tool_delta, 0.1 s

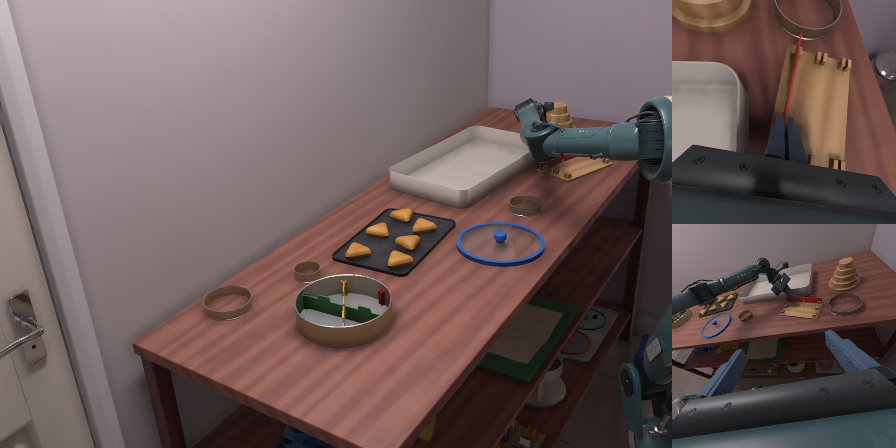R 1005 595 1811, -83 45 34, 42 9 90, 110. L 603 824 2041, 49 81 33, 55 1 -84, 2. Base. Camera 864, -3 44 90, 100 7 0

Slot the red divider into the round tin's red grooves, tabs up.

L508500489500500500501 B500500500
